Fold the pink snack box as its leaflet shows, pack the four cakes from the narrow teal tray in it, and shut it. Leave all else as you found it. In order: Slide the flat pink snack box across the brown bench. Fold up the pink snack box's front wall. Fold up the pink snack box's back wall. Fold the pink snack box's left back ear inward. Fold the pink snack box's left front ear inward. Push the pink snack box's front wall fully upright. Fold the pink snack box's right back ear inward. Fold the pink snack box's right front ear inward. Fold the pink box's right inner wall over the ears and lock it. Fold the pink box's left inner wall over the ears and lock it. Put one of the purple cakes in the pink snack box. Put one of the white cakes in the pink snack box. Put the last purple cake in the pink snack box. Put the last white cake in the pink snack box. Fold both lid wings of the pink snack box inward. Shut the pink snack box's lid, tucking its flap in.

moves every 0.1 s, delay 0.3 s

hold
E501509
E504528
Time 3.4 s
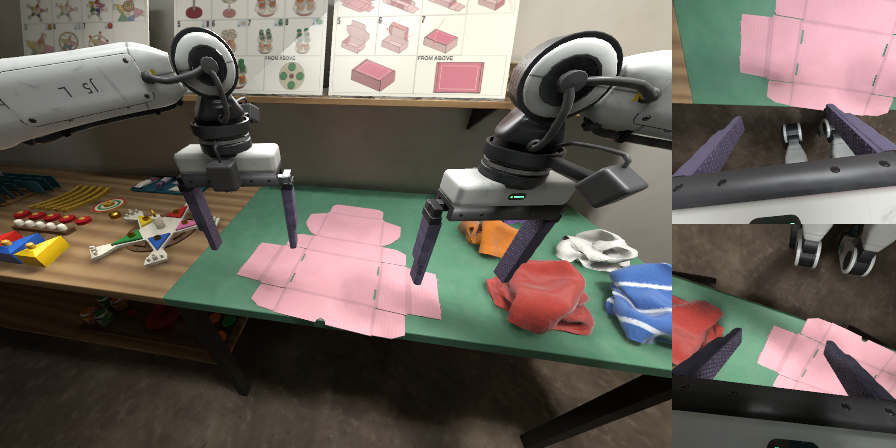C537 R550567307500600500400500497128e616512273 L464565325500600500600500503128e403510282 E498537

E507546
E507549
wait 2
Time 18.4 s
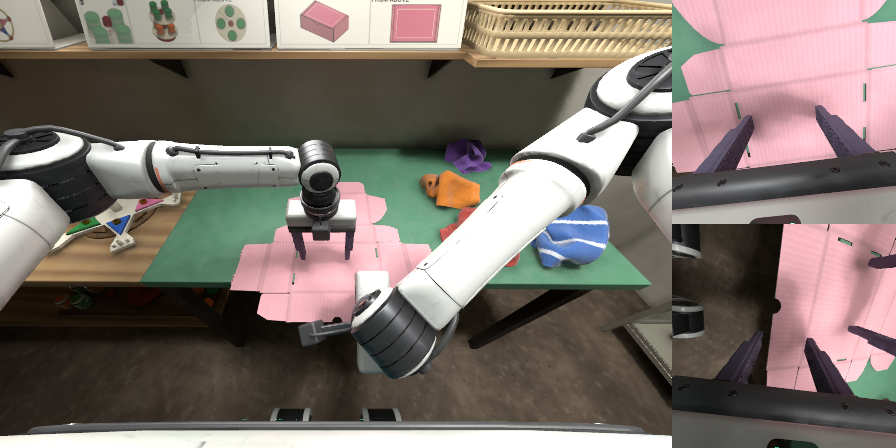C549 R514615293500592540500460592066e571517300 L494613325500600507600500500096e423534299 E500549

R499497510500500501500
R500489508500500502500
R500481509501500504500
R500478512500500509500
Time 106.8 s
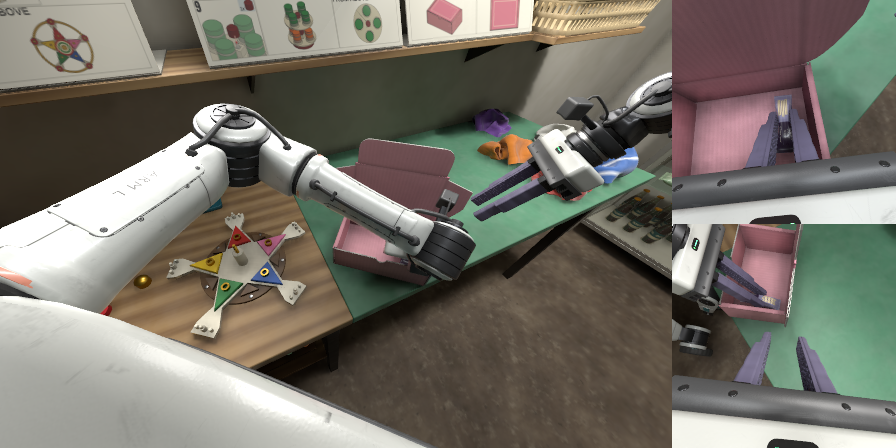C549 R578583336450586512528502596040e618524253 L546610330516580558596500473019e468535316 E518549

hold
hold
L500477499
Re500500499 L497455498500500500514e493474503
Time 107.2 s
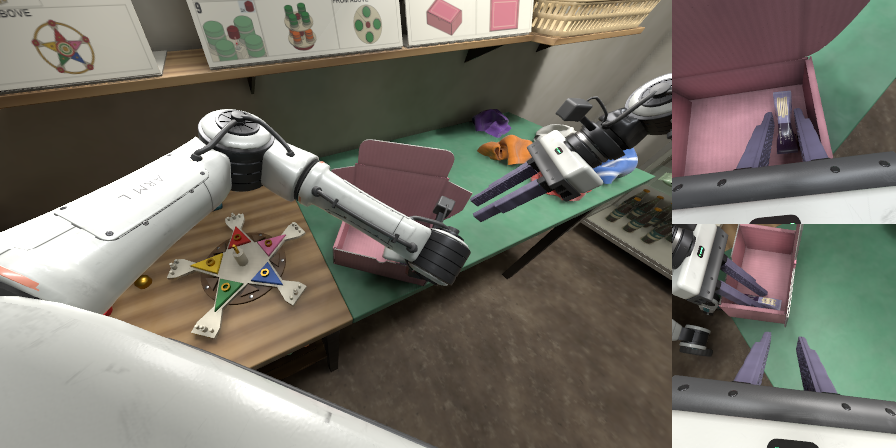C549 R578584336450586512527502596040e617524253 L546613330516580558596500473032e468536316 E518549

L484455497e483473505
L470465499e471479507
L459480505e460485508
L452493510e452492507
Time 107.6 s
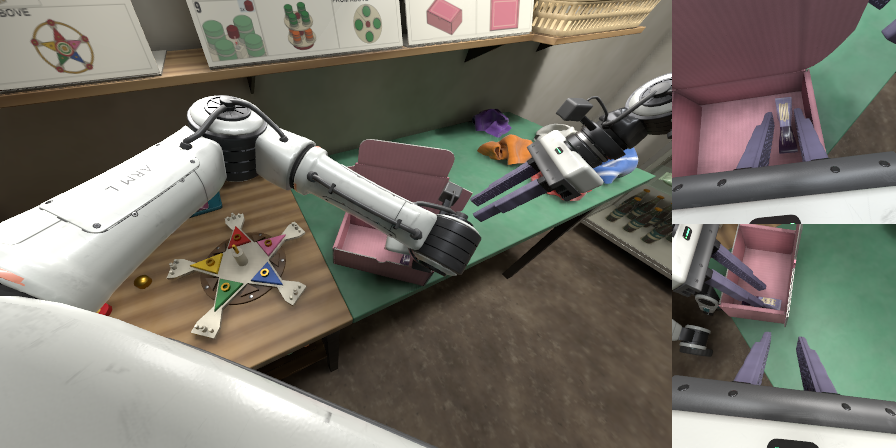C549 R578583336450586512528502596040e617524253 L545603329516580558596500473032e467530317 E518549

L448499513e447496504
L448500513e445496500
L448500512e445496495
L449500512
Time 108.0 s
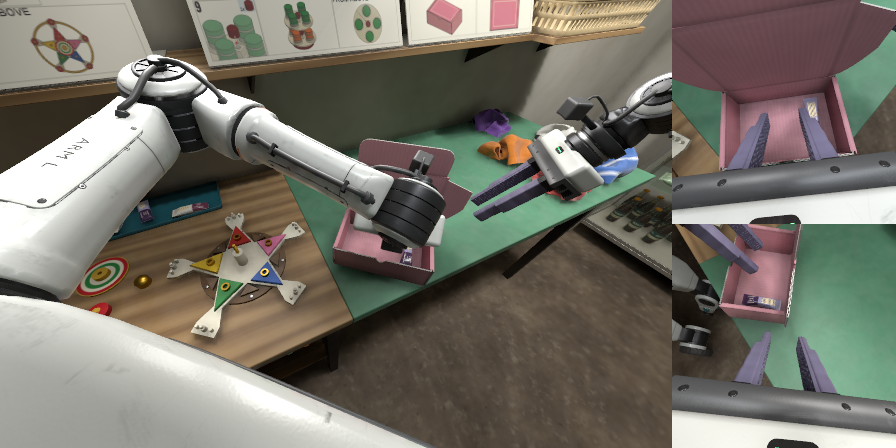C549 R578583336450586512527502596040e617524253 L528592331517580558596500473046e449523320 E518549

L449500514
L449501514
L449501515500495501500e448501478
L449501515500489500500e460501478
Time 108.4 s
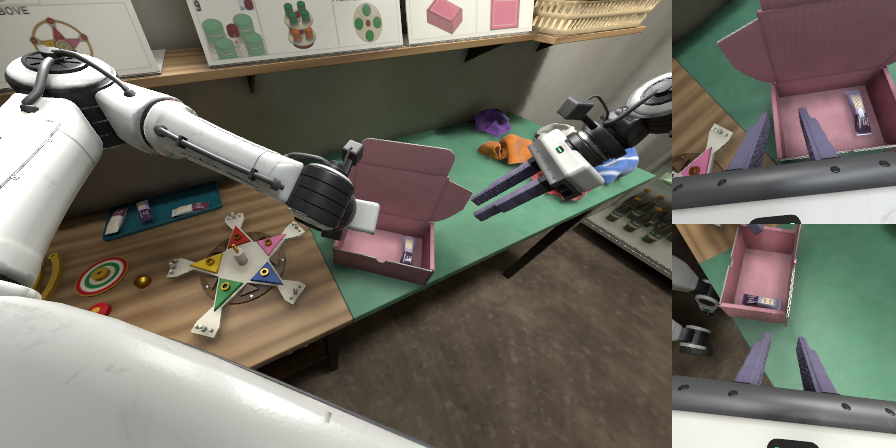C549 R578583336450586512527502596040e617524253 L505592336517580558596500473046e424522318 E518549

L450501514500479500500e476502486
L449501513500469501500e492502496
L448501507500465501500e501502500
L448502501500464501500e500502500
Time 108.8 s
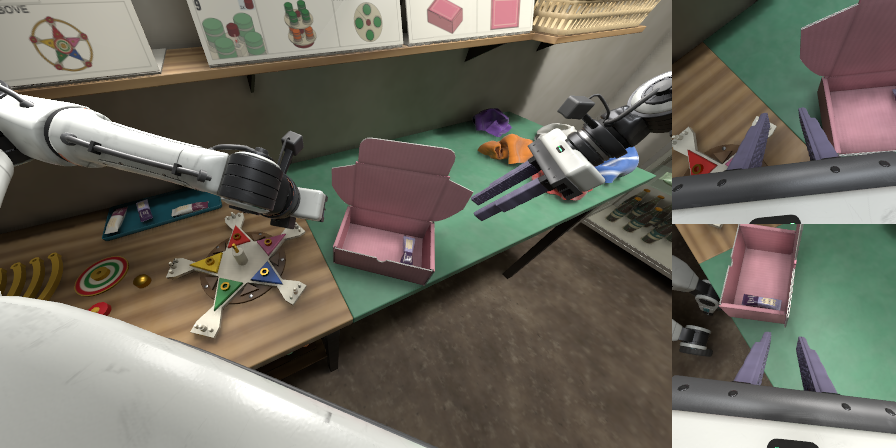C549 R578583336450586512527502596040e617524253 L482592343512580559598499480046e401523308 E518549

L447502498500463501500e498503499
L447501497500463501500e497503498
L448501496501464501500e494504496
L448502496501464501500e491503494
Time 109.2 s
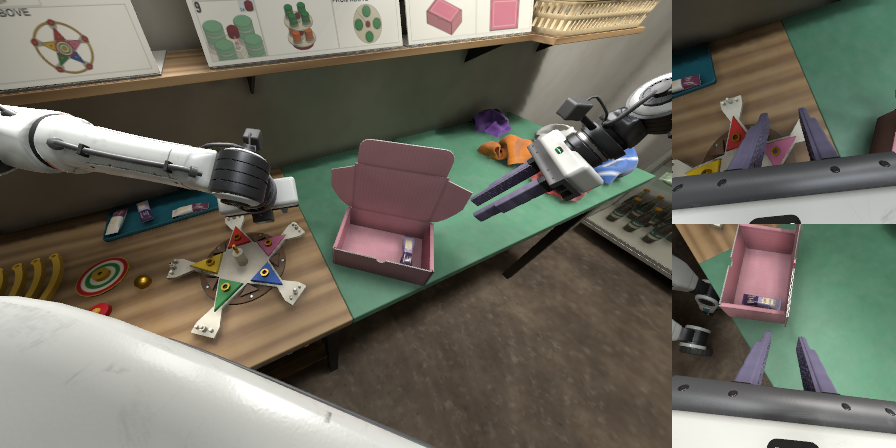C549 R578583336450586512527502596040e617524253 L459593346482580558595500530046e397524306 E518549

L447504498500463501500e492503494
L449505502500463501500
L452510509500464501500
L455514518500466501500
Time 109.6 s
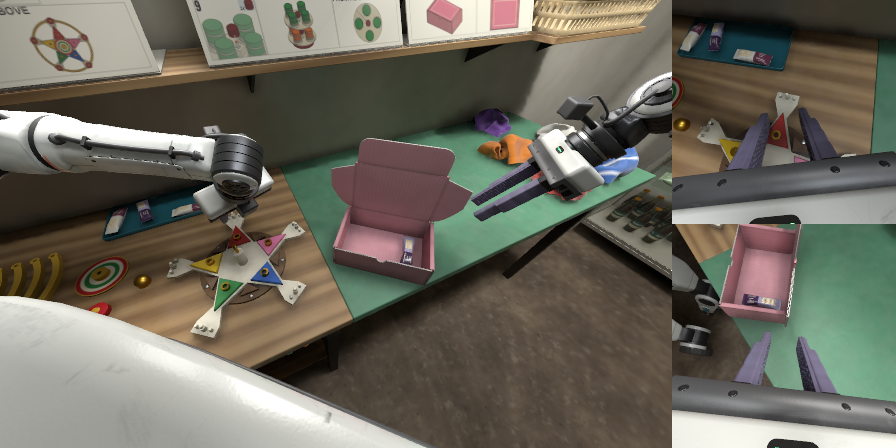C549 R578583336450586512528502596040e617524253 L435594344454579539565500576046e394526304 E518549

L461516525500468500500
L467515530501471500500
L473512532501476501500
L479510533501481501500e530505520
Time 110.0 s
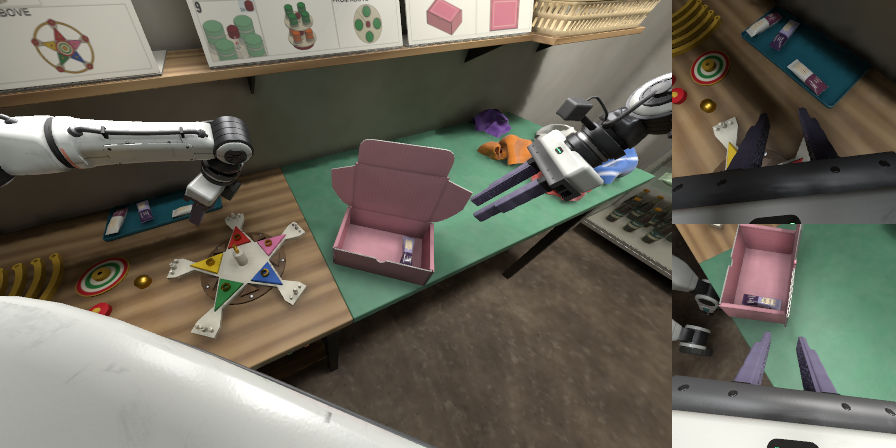C549 R578583336450586512528502596040e617524253 L413598348439579508514501599046e393529303 E518549

L486508527501487500500
L494503515501495500500
hold
hold
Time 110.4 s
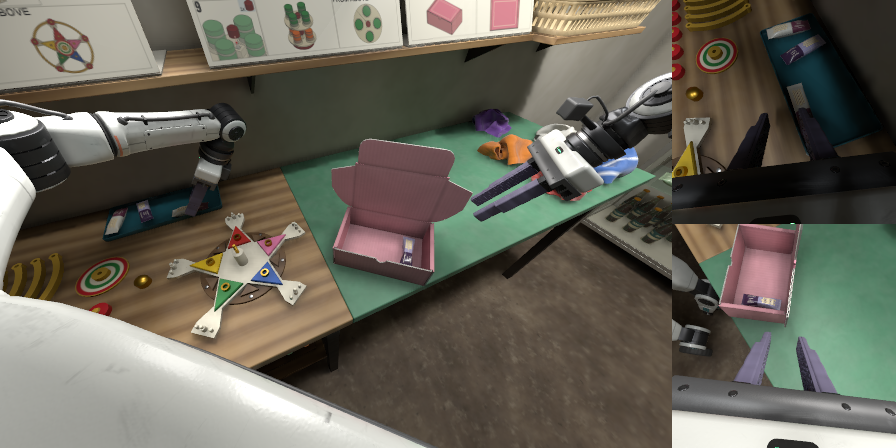C549 R578583336450586512528502596040e618524253 L400604361441579483473501596046e403532310 E518549

L501500501501501500500
L498501503501499500500
L493503509500496500500
L489507510500495500500
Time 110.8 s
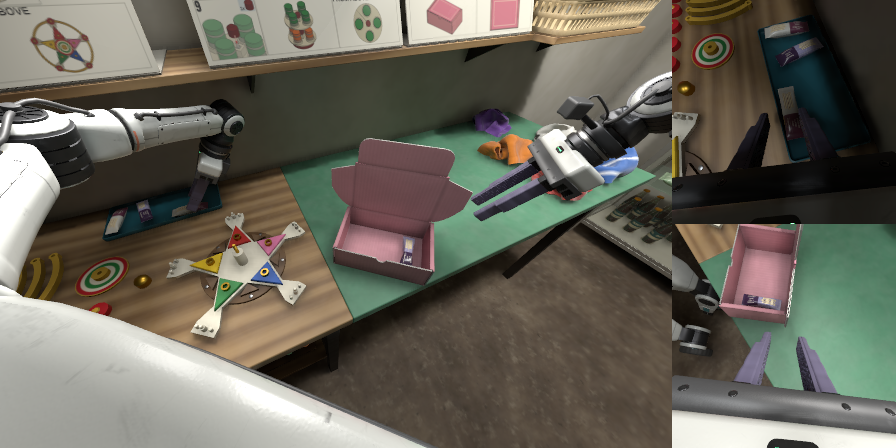C549 R578583336450586512528502596040e617524253 L399605365442579480468501595046e407533312 E518549

L488513503500497500500
L488513501
L490507510
L492505513
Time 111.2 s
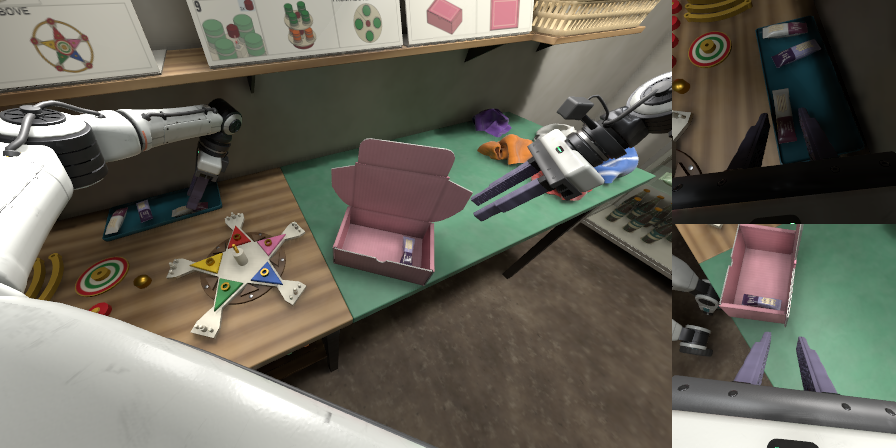C549 R578583336450586512528502596040e617524253 L396606367443579477463500593046e410535314 E518549

L492507506
L493508500
L496505499
hold
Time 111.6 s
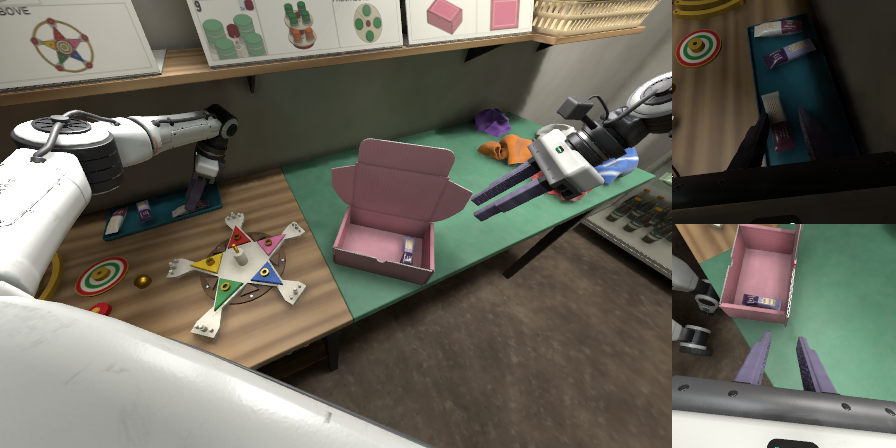C549 R578583336450586512528502596040e617524253 L391610370443579477463501593046e414538315 E518549

hold
L500502500500500500473
hold
hold
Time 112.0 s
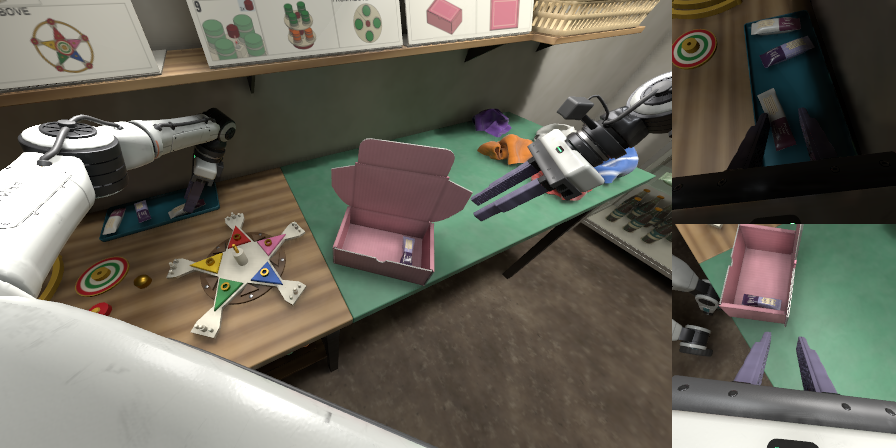C549 R578583336450586512528502596040e617524253 L389612370443579477463500593046e414539315 E518549

hold
hold
hold
L499500500
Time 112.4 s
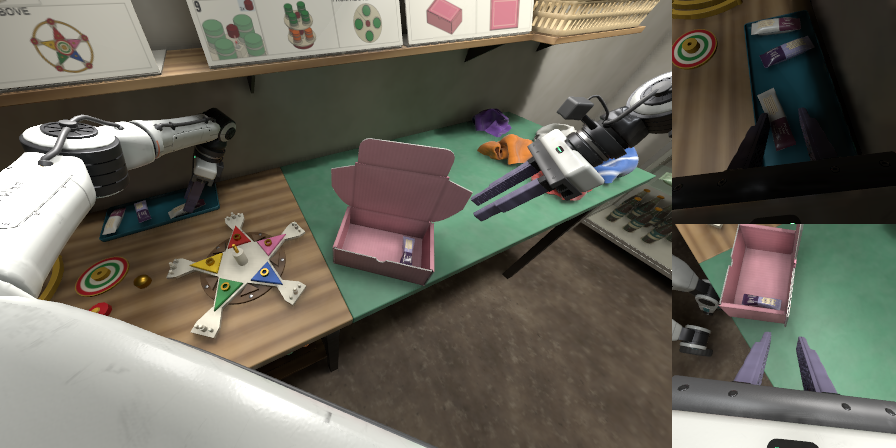C549 R578583336450586512528502596040e617524253 L389612370443579477463501593046e414539315 E518549

L499496500
L502490501
L509484504
L511485504
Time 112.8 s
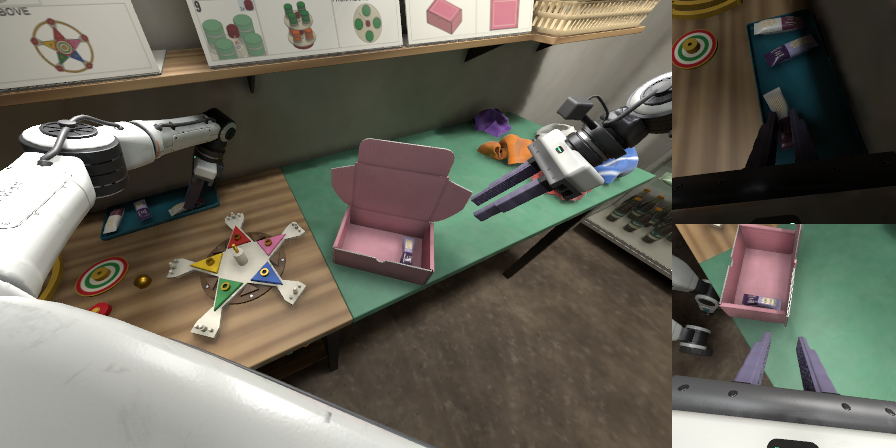C549 R578583336450586512528502596040e617524253 L389612370443579477463501593019e414539315 E518549

L506492502
hold
hold
hold
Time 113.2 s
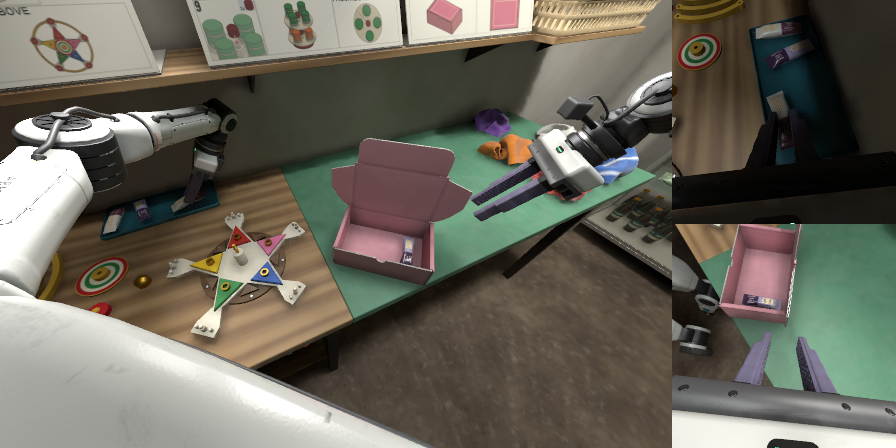C549 R578583336450586512528502596040e617524253 L392607371443579477463500593019e415537316 E518549

L496504501501500500500
L492507502
L490508503501499501500
L491507503501499501523
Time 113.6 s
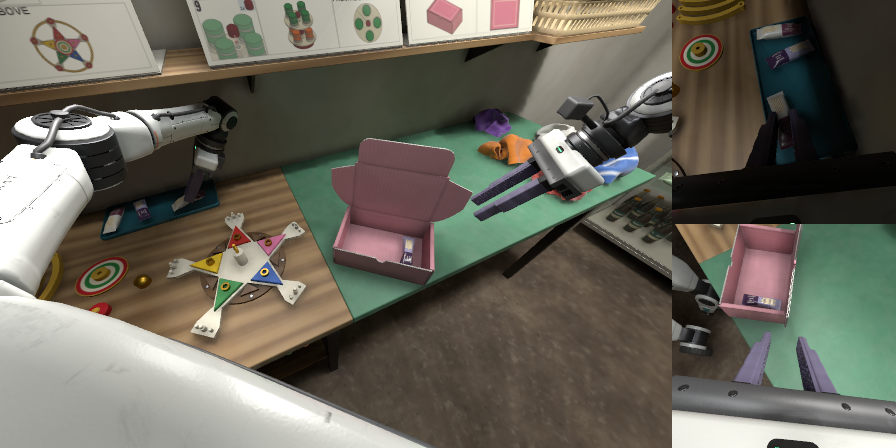C549 R578583336450586512527502596040e617524253 L392606371443579477463500593019e415536316 E518549

L494504501
hold
hold
hold
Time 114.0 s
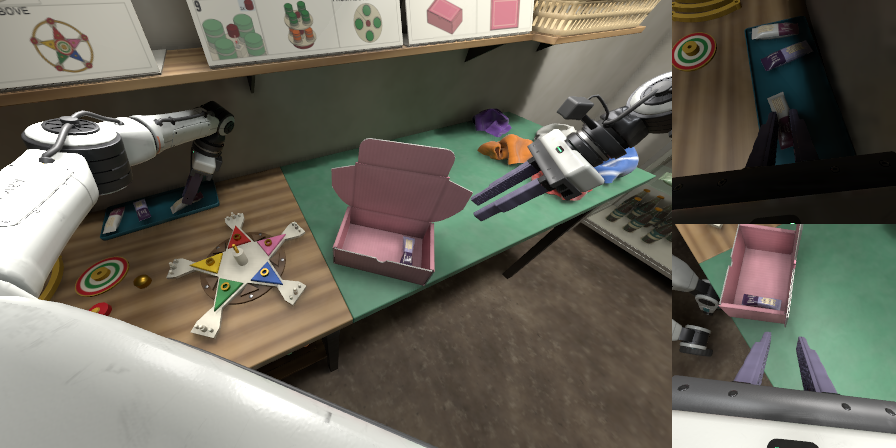C549 R578583336450586512528502596040e617524253 L388610372443579477462499592019e415538316 E518549

hold
hold
hold
L498506499500496500500
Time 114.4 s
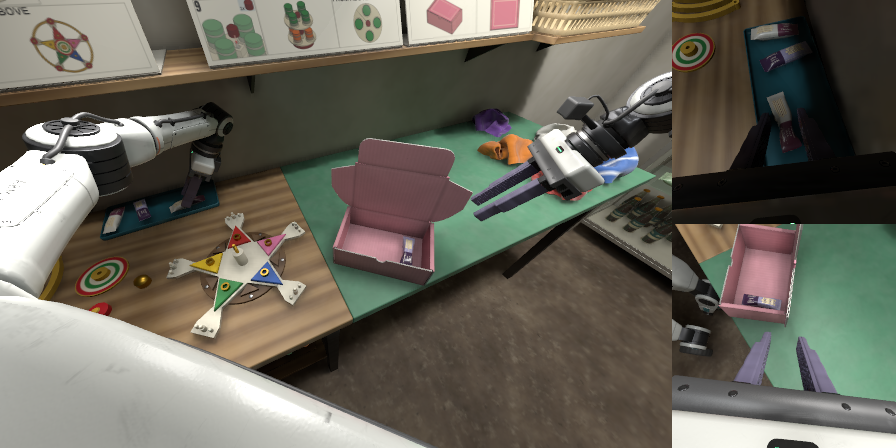C549 R578583336450586512528502596040e617524253 L388610372443579478462499592042e415539316 E518549

L496511498500493500476
L497508498500495500500
hold
hold
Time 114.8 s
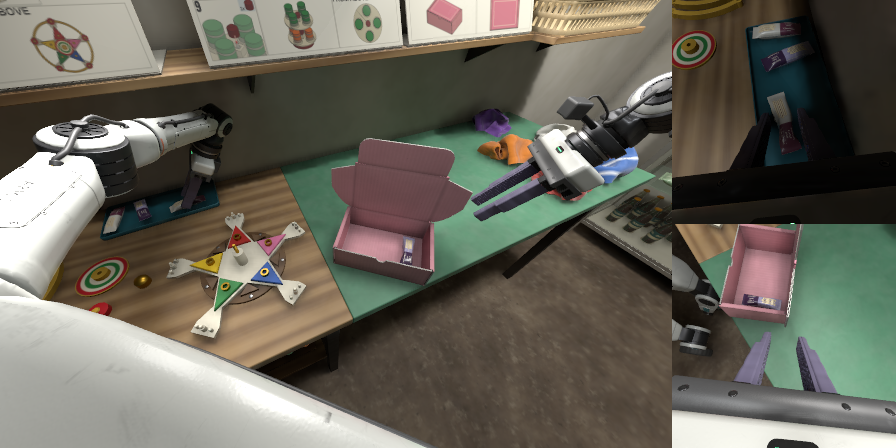C549 R578583336450586512528502596040e617524253 L387611372444579475458499591042e417540316 E518549

hold
hold
hold
hold
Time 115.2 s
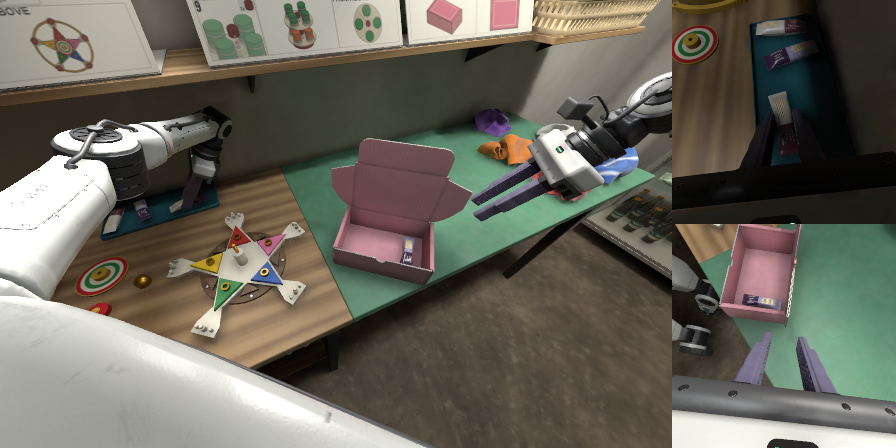C549 R578583336450586512528502596040e617524253 L387613372444579474456498590019e420542317 E518549

hold
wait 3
L500496499
L502491498
L506486496
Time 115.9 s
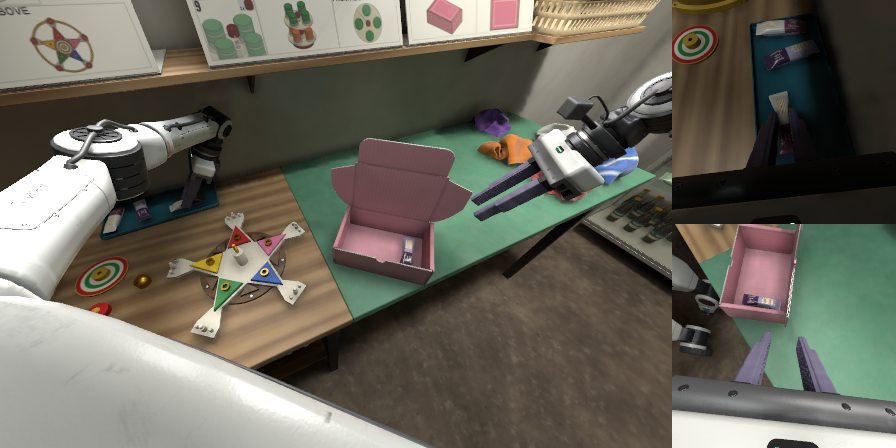C549 R578583336450586512528502596040e617524253 L387613372444579474456498590018e420542317 E518549

L510483495
L506488497e494489498
L502496499
hold
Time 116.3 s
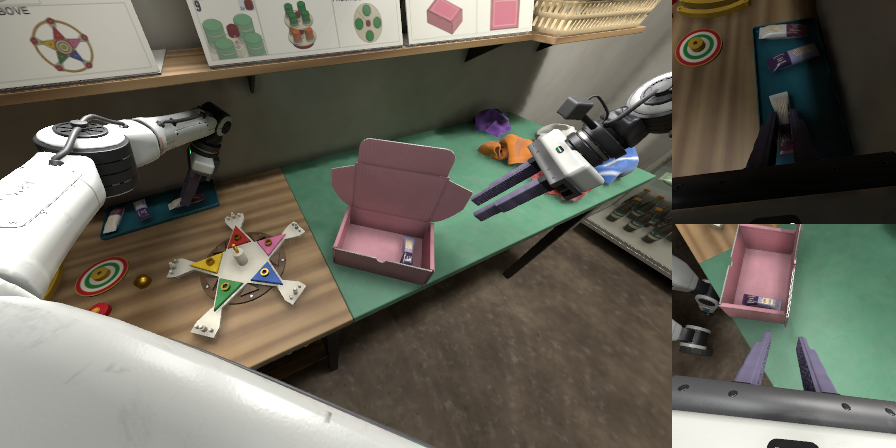C549 R578583336450586512527502596040e617524253 L387610371444579474456498590018e416539316 E518549

hold
hold
hold
hold
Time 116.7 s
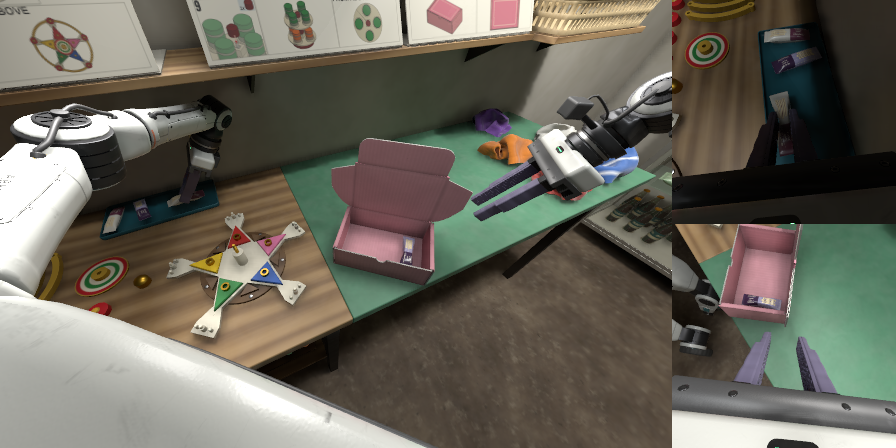C549 R578583336450586512528502596040e617524253 L390606370444579474456498590018e415536316 E518549

hold
hold
hold
hold
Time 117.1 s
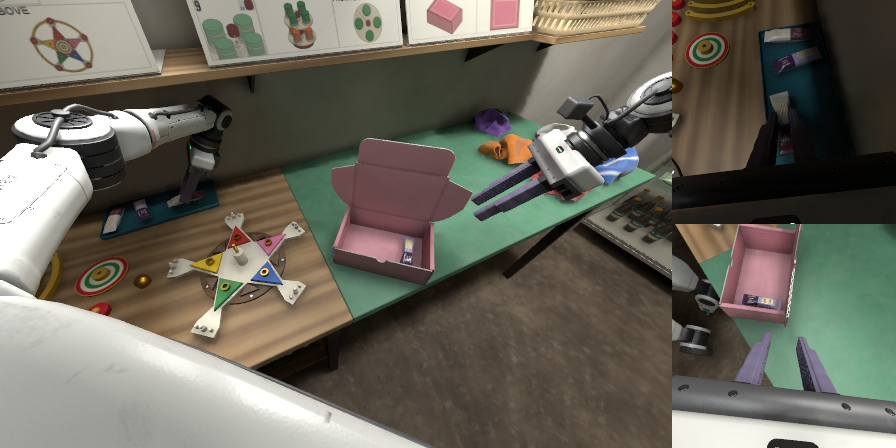C549 R578583336450586512527502596040e617524253 L390606370444579474456498590018e415536316 E518549

hold
hold
hold
hold
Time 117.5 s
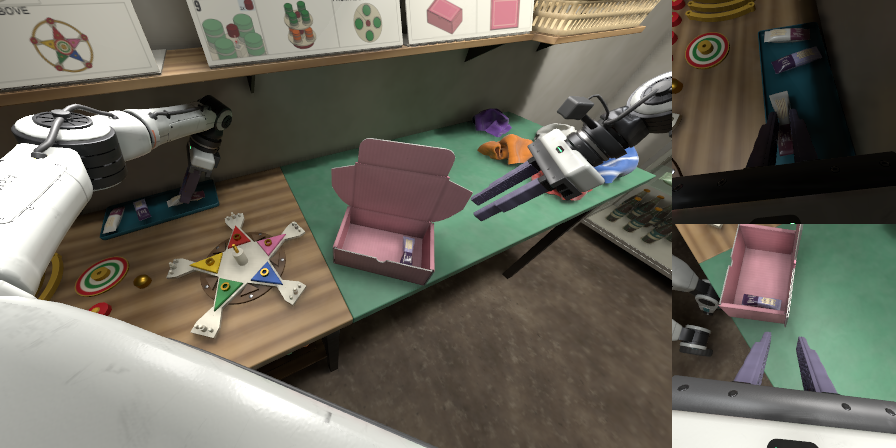C549 R578583336450586512527502596040e617524253 L390606370444579474456498590018e415536316 E518549

hold
hold
hold
hold
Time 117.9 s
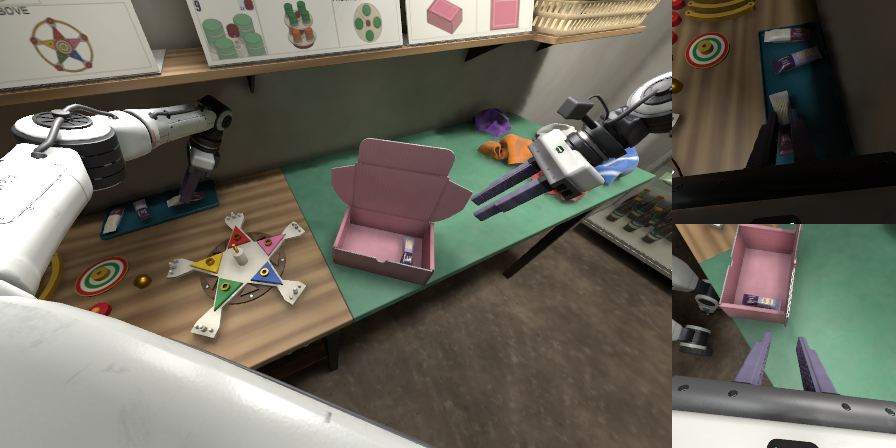C549 R578583336450586512528502596040e617524253 L390606370444579474456498590018e415536316 E518549

hold
L505498492500506500500
L510496483500512500500
L511494480500513500500
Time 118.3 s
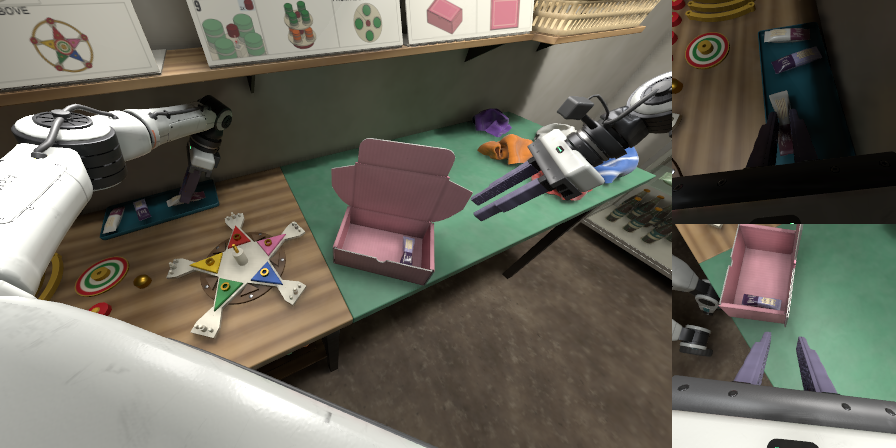C549 R578583336450586512528502596040e617524253 L390606370444579474456498590018e415536316 E518549

L512494480500513500500
L515494475499517500500
L518492469499521500500
L523489467499525499500
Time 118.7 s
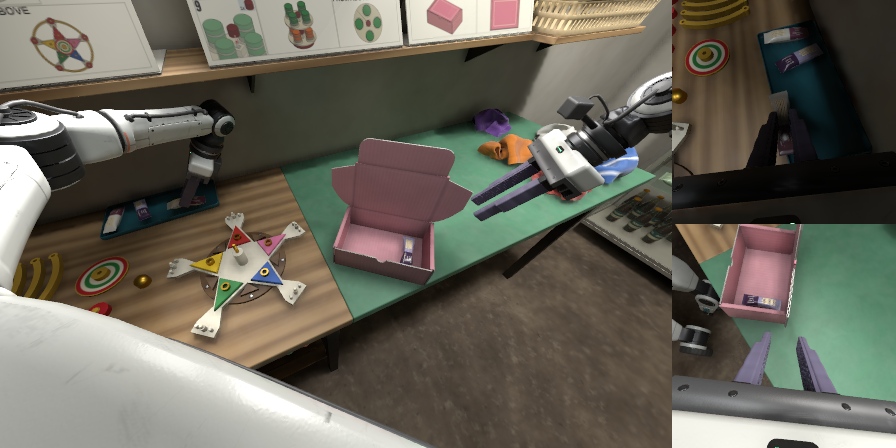C549 R578583336450586512527502596040e618524253 L393605364441579482469498595018e403533310 E518549

L531487469499529499500e478493480
L538485472499532500500e488492487
L543484477499534501500
L546487485498535501500
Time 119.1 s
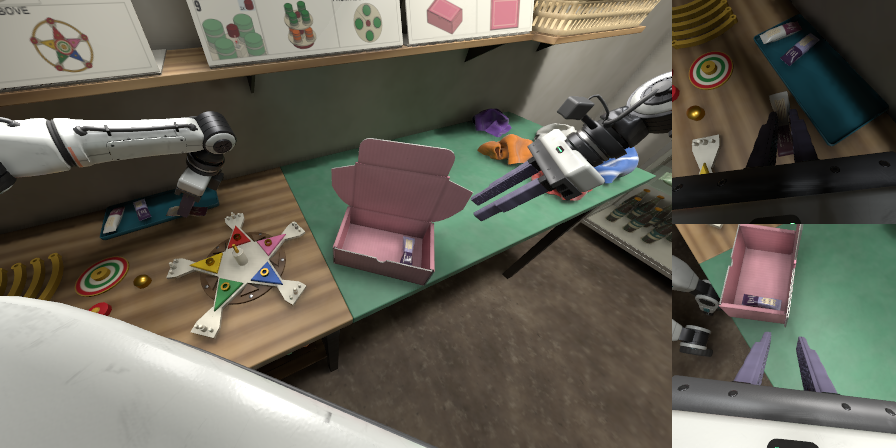C549 R578583336450586512527502596040e617524253 L402601352439579503501498600018e390530300 E518549

L550492496498536500500
L553497503499536500500
L553499505499535500500e510494509
L553498505499535500500
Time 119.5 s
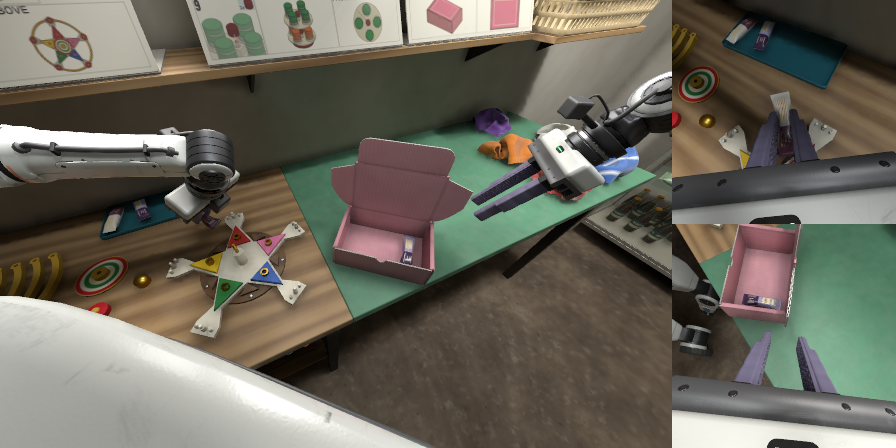C549 R578583336450586512527502596040e617524253 L420594342447578533551498586018e386527296 E518549

L553498506500535500500
L553499506500536500500
L552499505500536500500
L552498502500532499500e504496503
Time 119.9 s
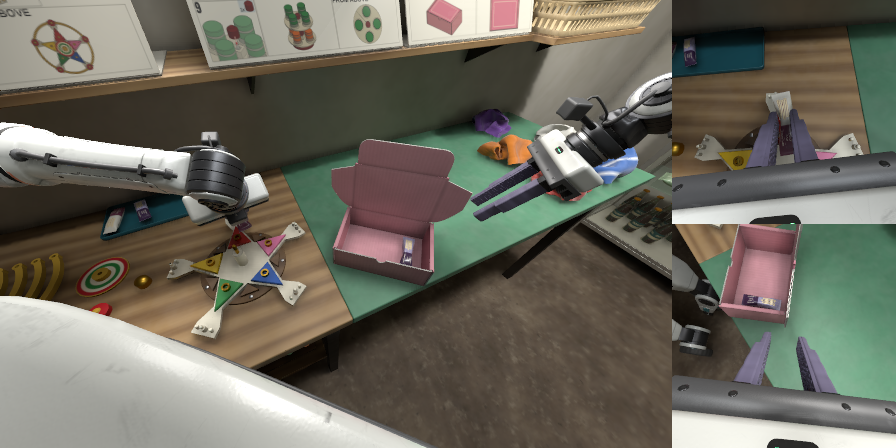C549 R578583336450586512527502596040e617524253 L444594344472579555589500546018e389526300 E518549

L552498496500526499500e513494510
L552498491500518500500e526495520
L551499488500510500500e540495527
L551500485500505499500e548494527
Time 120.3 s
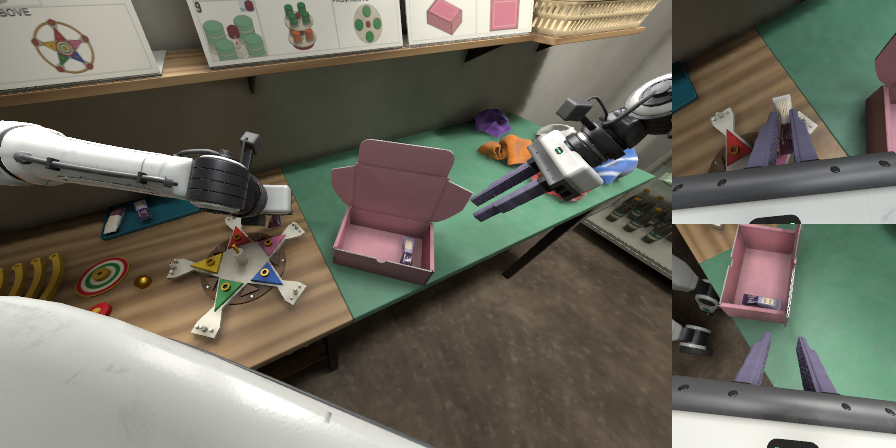C549 R578583336450586512527502596040e618524253 L467593345503579562600500495018e392525302 E518549

L551500485500504499500
L550499486
L550500487500501500500
L551501488500501500500e557501511
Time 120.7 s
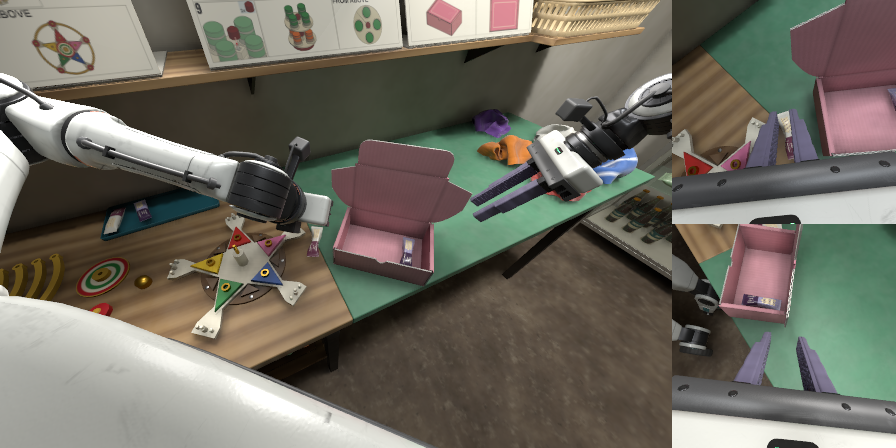C549 R578584336450586512528502596040e617524253 L487593341514579560597501477018e409523313 E518549

L552501488e556501506
L551503489e552503502
L550509491e550508498
L540509494e539508496
